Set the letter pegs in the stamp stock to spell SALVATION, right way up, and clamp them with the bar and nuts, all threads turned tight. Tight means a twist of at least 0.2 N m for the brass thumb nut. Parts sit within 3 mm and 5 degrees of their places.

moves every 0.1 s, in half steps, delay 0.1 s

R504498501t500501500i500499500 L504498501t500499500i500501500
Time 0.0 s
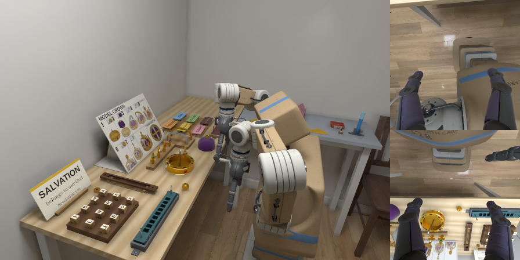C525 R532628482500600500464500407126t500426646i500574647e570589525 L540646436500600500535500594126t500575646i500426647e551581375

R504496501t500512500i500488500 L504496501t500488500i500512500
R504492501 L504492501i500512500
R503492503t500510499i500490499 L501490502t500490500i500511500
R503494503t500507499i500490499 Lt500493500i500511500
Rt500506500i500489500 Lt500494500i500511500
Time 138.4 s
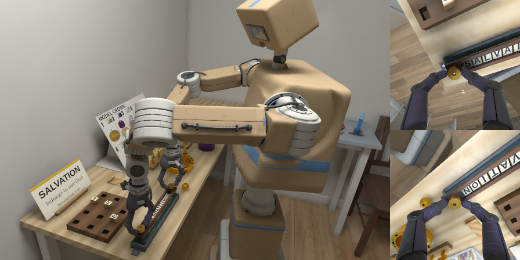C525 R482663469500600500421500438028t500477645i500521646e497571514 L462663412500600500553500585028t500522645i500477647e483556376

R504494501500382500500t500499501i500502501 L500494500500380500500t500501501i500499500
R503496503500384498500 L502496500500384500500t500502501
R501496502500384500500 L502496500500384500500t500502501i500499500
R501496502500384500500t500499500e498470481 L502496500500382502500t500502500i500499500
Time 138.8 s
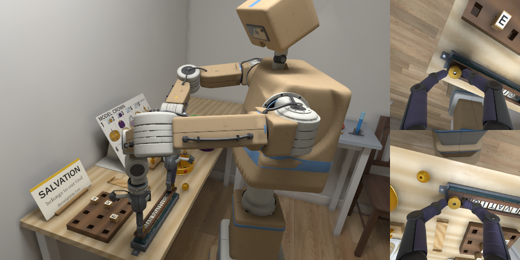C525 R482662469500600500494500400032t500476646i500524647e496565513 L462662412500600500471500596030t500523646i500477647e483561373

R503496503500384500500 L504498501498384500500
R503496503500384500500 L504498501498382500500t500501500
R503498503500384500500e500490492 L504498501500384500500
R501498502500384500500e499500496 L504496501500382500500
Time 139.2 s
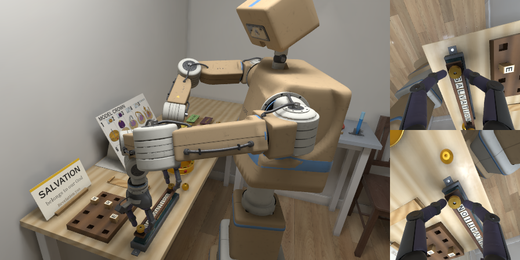C525 R482662469500600500571500430033t500475646i500524647e496559510 L462662412500600500409500540033t500525646i500476647e484566371

R501498502500382500500e500506500 L504498501500380500500e502514499
R502498500500384500500e500502498 L503496503500382500500e501508502
R503498503500382502500e500502498 L503498503498382500500e498502508
R501496502500384502500e500502500 L504496501498384500500e499500506
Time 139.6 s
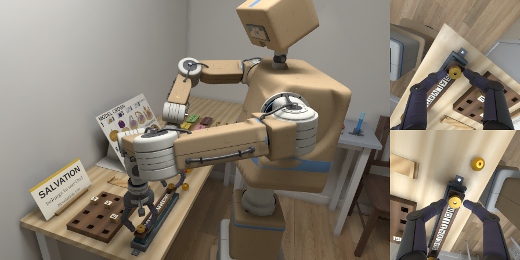C525 R482662469501600500600499508033t500475646i500524647e496558509 L462662412500600500410500456033t500525646i500476647e485570369

R501498502500382500500e500506500 L501496502500382500500e499498504
R504498501500382500500e500502498 L503498503500382500500
R504498501500382500500e500502498 L504498501500382500500e499500504
R502496500500384500500e499504498 L504496501500384500500
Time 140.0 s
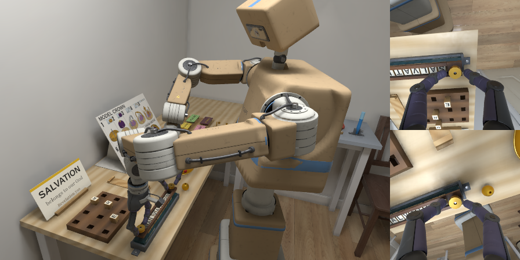C525 R482662469500600500551500586033t500475646i500524647e496558510 L462662412501600500484500401033t500525646i500476647e485570370

R502496500500384500500e500504500 L501496502500382500500e499496506
R504498501500382500500t500505500i500494500e501500496 L504498501500380500500t500495500i500505500
R501500502500382502500e500502498 L501498502500382500500e499500506
R503504503500388500500t500505500i500494500e502508500 L504502501500388500500t500495500i500505500
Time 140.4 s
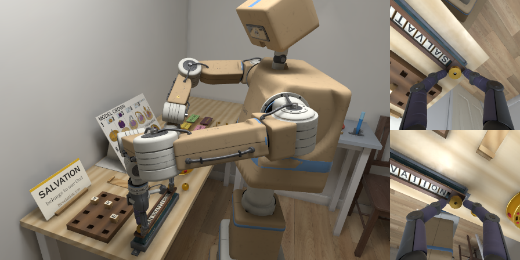C525 R482662469501600500479500598031t500476646i500523647e496558509 L462662412500600500556500417031t500524646i500477647e485570369

R503502503500414500500t500501500i500498499 L502500500500414500500t500498500i500502500
R502500500500446500500t500505498i500489496 L502500500500446500500t500492497i500511496
R502496500500488500500t500514494i500478490 L502498500500488500500t500485494i500523490
R504496501500524500500t500521491i500469485 L504496501500524500500t500480491i500530486
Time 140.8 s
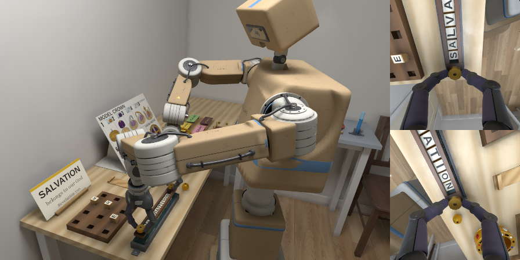C525 R482663469500600500426500567024t500480646i500520647e496558509 L462663412500600501594500465022t500519646i500481646e485572369

R504496501500566502500t500518493i500473488 L504496501500566500500i500528486e496482507
R502496500500600502500t500511496i500483494 L503496503500600502500t500480491i500529486
R501496502498614500500 L504496501500614502500
R503496503498614500500t500513495i500480492 L504496501500616500500
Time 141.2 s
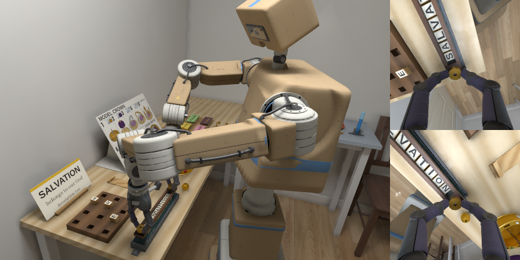C525 R482663469500600500460500592021t500481645i500518646e496561510 L462663412500600501571500430019t500518645i500483645e485569370

R503498503500614500500t500515494i500477490 L504496501498616500500
R503498503500616500500t500517493i500474488 L501496502500618500500
R504496501500618500500t500519492i500471486 L501496502500618500500
R504496501500618500500t500520491i500470485 L504496501500616500500
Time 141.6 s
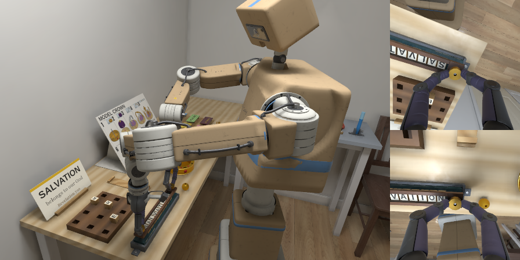C525 R482663469500600500542500591020t500481645i500518646e496567513 L462663412500600500494500400019t500518645i500483645e484566371

R504496501500616500500e502512500 L504496501500616500500
R504496501500616500500e500502498 L504496501500618500500
R504496501500618502500e500500498 L503496503500620500500e496472517
R504496501500618502500e500500500 L503496503500620500500
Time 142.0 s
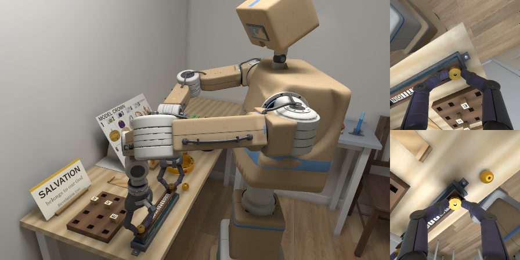C525 R482663469501600500596499529020t500482645i500518646e497571514 L462663412501600500421500438019t500518645i500483646e483561373

R504496501500618500500e501500496 L501496502500618500500e499488512
R504496501500618500500e501500496 L502496500500618500500e499498506
R502496500500616500500e501498496 L504496501500618500500e500504502
R504496501498618500500e500500500 L503496503500620500500e498504500
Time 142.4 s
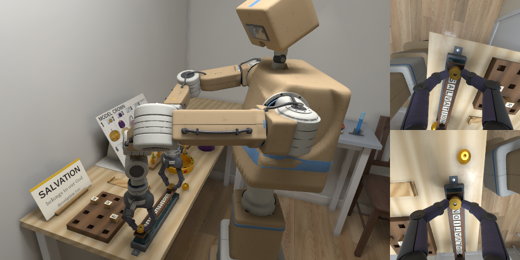C525 R482663469500600500585500447020t500482645i500518646e497571514 L462663412500600500402500519019t500518645i500483646e483558375

R504496501498616500500e499500498 L503496503500616500500
R504496501500620500500e501498496 L501496502500618500500e498500501
R502496500500618500500e501502496 L501496502500618500500e500506500
R502496499500618500500e501502496 L504496501500620500500
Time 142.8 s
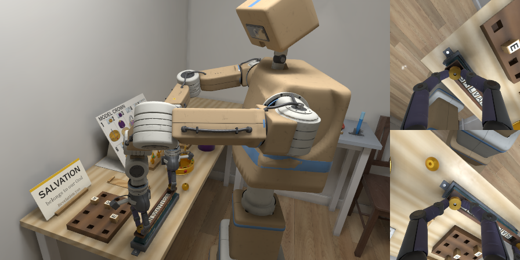C525 R482663469500600500516500401020t500482645i500518646e497571514 L462663412500600500450500587019t500518645i500483646e483557376

R502496500500618502500e500498498 L504496501500618500500e500502502
R502496500500618502500e500502498 L503496503500618500500e500510500
R502496500500616500500e501502496 L503496503500616500500
R502496500498610500500 L503496503500612500500
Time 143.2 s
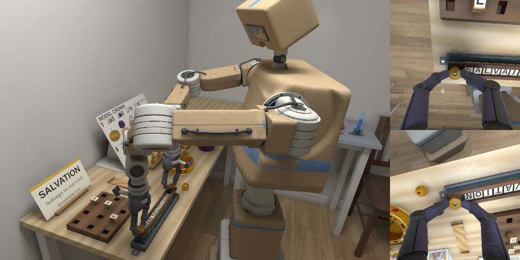C525 R482663469500600500435500424020t500481645i500518646e497571514 L462663412500600500534500594019t500518645i500482646e483558375

R502496500500582500500 L503496503500584500500
R504496501500552500500e502508500 L504496501500554500500
R504496501500524502500 L504496501502524500500
hold
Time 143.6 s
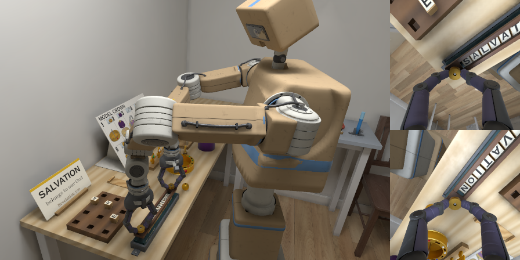C525 R482663469500600500403500474020t500482645i500518646e497573514 L462663412500600500582500557019t500518645i500482646e483555378

L502496500500500500500
hold
hold
Rt500515494i500478491 Lt500485494i500522491
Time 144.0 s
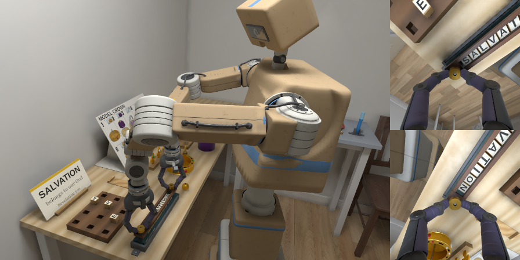C525 R482663469500600500403500478020t500482645i500518646e497573515 L462663412500600500584500554019t500518645i500482646e483555377

R502496500500496500500t500505498i500492497 L504496501500496500500t500495498i500508497
R504494501500484500500t500499500i500501500 L504494501500484500500t500501500i500499500
R504494501500466500500t500497500i500503500 L504494501500466500500t500503500i500497500
R503492503500434500500t500496500i500504500 L502492500500434500500t500504500i500497500
R503492503500404500500e496472493 L502492500500402500500
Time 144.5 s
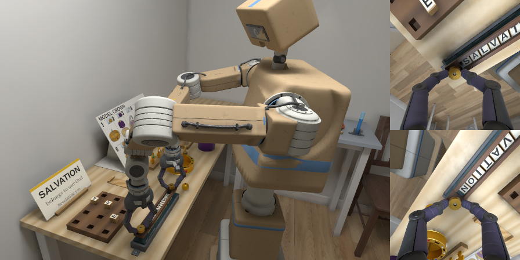C525 R482663469500600500406500466024t500479645i500520646e497572515 L462663412500600500577500564024t500520645i500480646e483555377

R504496501500388500500i500503500e495468486 L502494500500388500500
R502496500500386500500t500499500 L502496500500386500500i500499500
R503496503500386500500 L504498499500384500500
R501496504500384500500t500499500i500501500 L502498500500384500500t500501500i500498500
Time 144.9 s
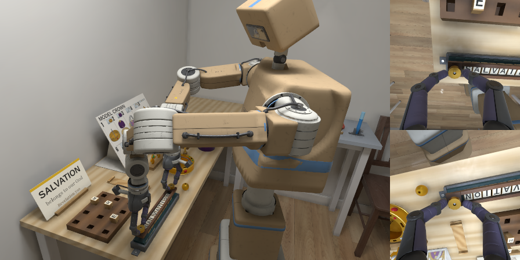C525 R482663468500600500455500411031t500476645i500523646e496566513 L462662412500600500512500599028t500523645i500478646e483560373

R503498505502384500500 L502498500498386500500t500502501
R503498503502388500500e501472480 L504498501498388500500
R501498502500384500500 L504496501500384500500
R501496502500388500500e500482490 L504496501500386500500
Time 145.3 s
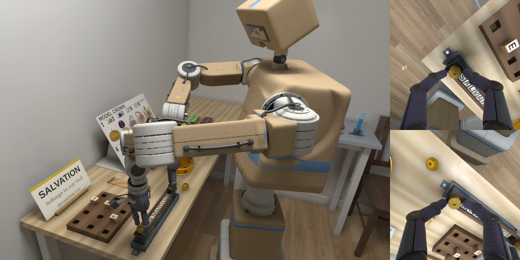C525 R482662469500600500546500411032t500475646i500524646e496559510 L462662412500600500426500568032t500524646i500476646e484566371

R503496503500388500500e499496498 L504498501500386500500
R503496503500386500500e500500500 L503498503498384500500
R501498502500386500500e500504498 L503496503498386500500e501510504
R501498502500386500500e500506498 L503496503500388500500e499502504
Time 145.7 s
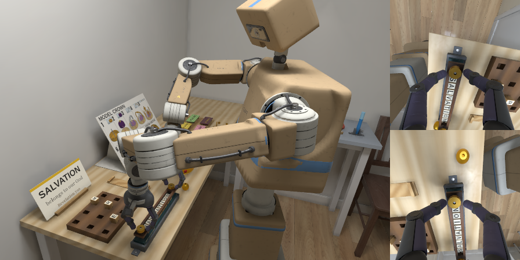C525 R482662469500600500597500474032t500475646i500524646e496558510 L462662412501600500400501490032t500525646i500476646e485570370

R504498501500386500500e500506500 L502496500500386502500e499498504
R502498500500386500500e501502496 L504496501500386500500
R501498502500386500500e500502498 L503498503500386500500e499500506
R501496502500386502500e498504501 L504498501500386500500
